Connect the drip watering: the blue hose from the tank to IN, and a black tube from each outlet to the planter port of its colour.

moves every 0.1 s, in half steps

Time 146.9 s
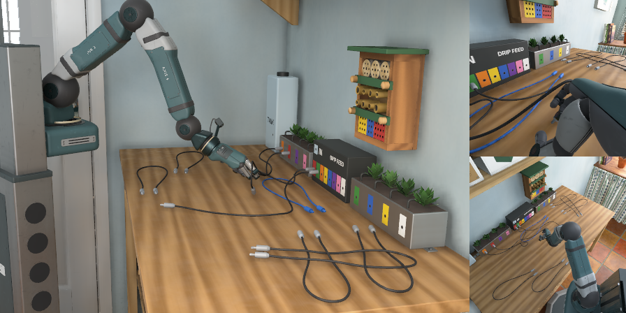C513 R514610656553576538558500419031t516515607i516579608m506544575e430493667

hold
hold
hold
R488498501502500506500
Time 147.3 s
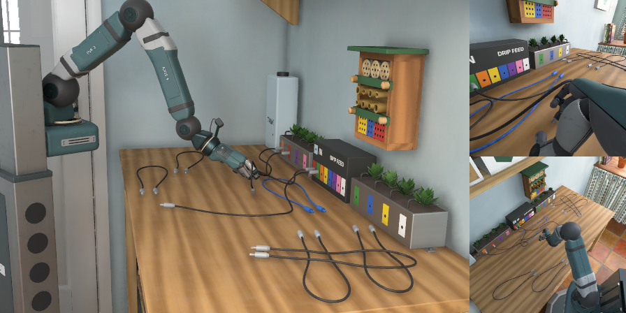C513 R514610656553576538558500419031t516515607i516579608m506544575e430493667

R478498504505502514500
R472496505506502518500
R472496505505500521500
R470496507504500522500
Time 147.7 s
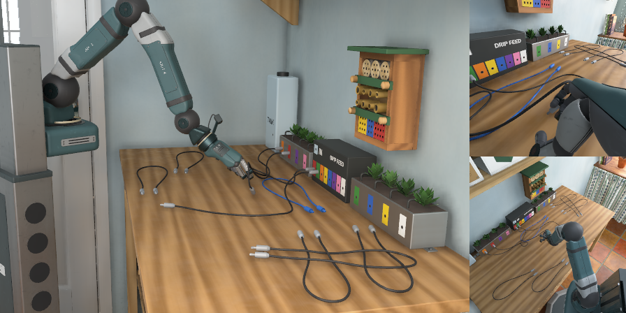C513 R508610657544580540557510418031t516515607i516579608m506544575e426489667

R469496505505500521500
R469496505505500521500
R472496505505500521500
R472496505504500519500
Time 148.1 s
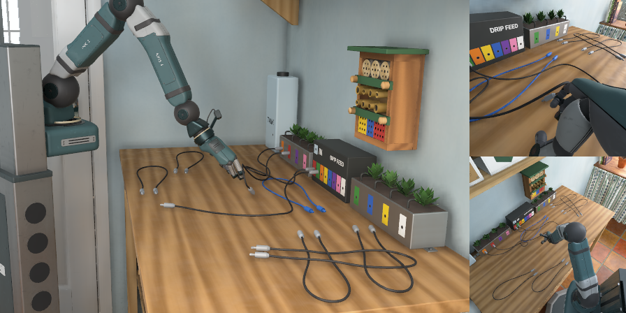C513 R501609658532584543555521419031t516515607i516579608m506544575e422485668

R472496505504500519500
R472496505505500521500
R472498505505500521500
R474498504504500519500
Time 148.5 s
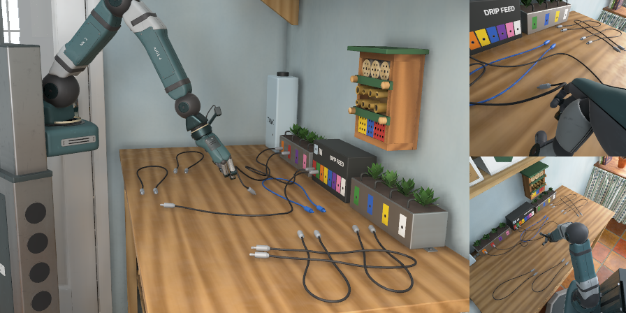C513 R496609659521586546551530420031t516515607i516579608m506544575e419483669

R478498504504500516500
R487498502503500510500
R494500502
hold
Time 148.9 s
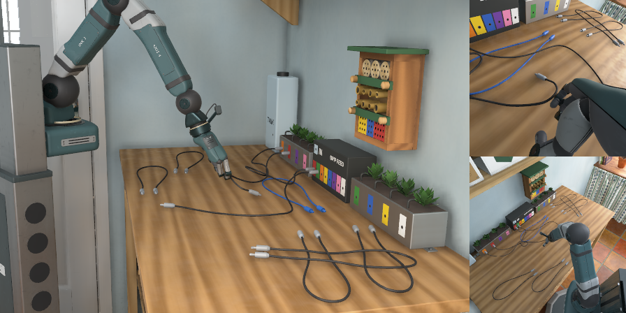C513 R492609660513587548548536420031t516515607i516579608m506544575e418482669

hold
hold
R478494504t500503499i500495500
R454488511t501511499i501488500
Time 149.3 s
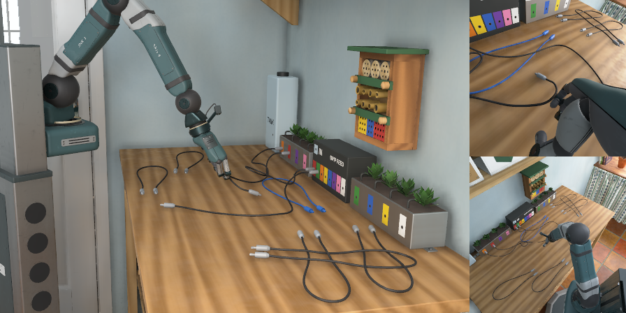C513 R490608660513587548548537420030t516516607i516578608m506544575e417481669

R439482522499498498500
R438480537499494498500t500502499i500499499m500500499
R450478561498486497500t500503499i500498499m500500497
R462478584497478495500t501504500i501497500m500500499
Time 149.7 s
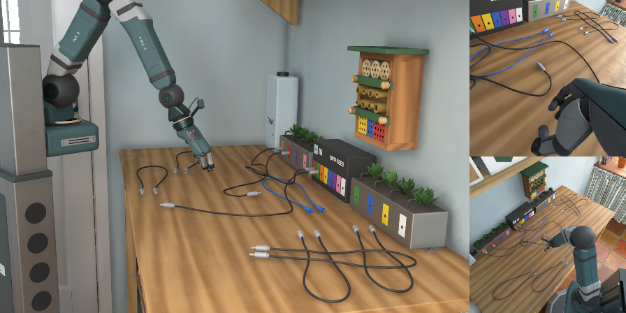C513 R478604668512587548553535422019t516523606i517570607m506544574e408475673

R468476597497472492500t500498500i501495499
R470476603497470492500t500500501i500497501m500500502
R471476604498468494500t500501500i500499500m500500501
R471478604498468494500t501506499i501496499m500500498
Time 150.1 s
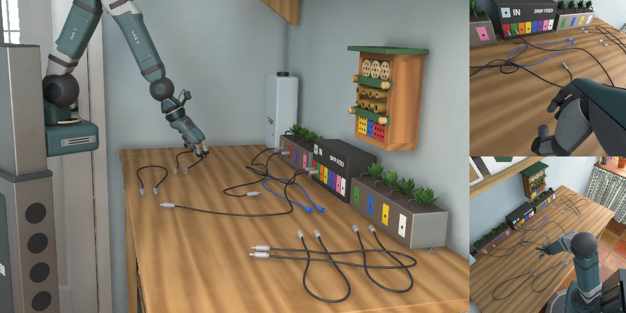C513 R471599687507588547570530435015t517525607i517566608m506543574e399470681

R471478604500468493500t500501500i500499500m500501500
R471476607499466491500t500503499i500496499m500500499
R471476607499466491500t500500501i499502501m500500502
R471476607500466493500
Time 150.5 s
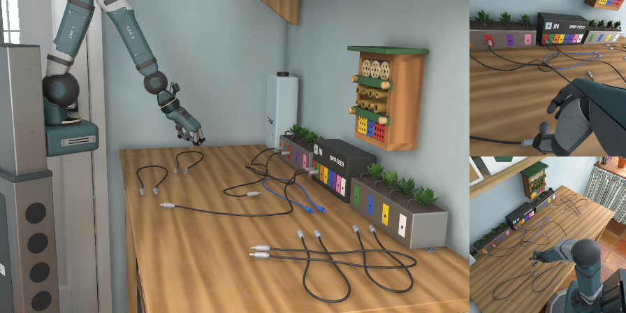C513 R465595707501588547585524453010t517529606i518563607m506543573e392468686

R471476607501466492500
R471476607501466492500
R469476608501466492500
R469476608501466492500
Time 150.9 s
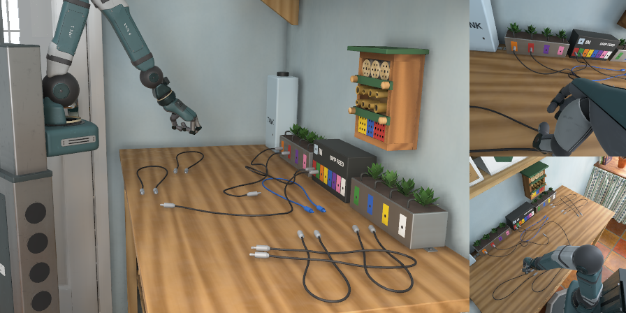C513 R460590725496589546594519471011t517528607i517566608m506543574e387467690

R469476608501468492500
R469476608503468493500
R469478601503470493500
R472480591504474492500
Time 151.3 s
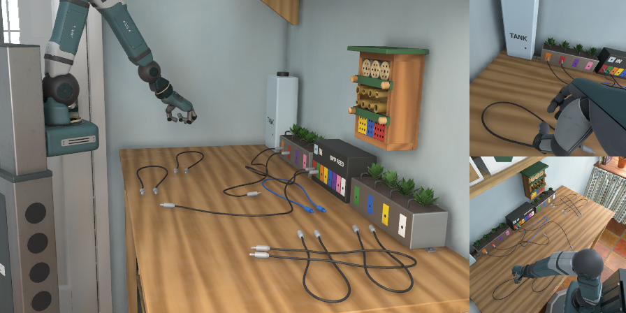C513 R453586746490589545599514494011t517528607i517566608m506543574e384466693

R478482575504480495500
R484486556502486496500
R491494531502492499500
R495498513
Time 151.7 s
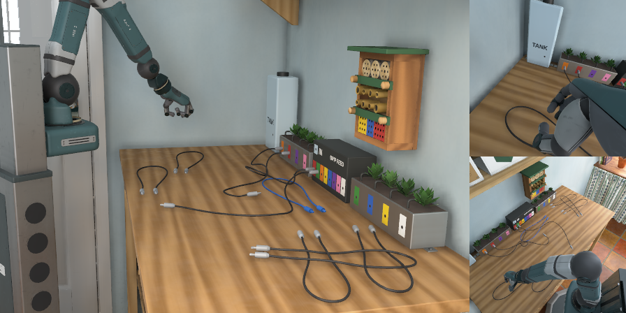C513 R449582759488589545599510507011t517528607i517566608m506543574e384467695

hold
hold
hold
hold
B497500498
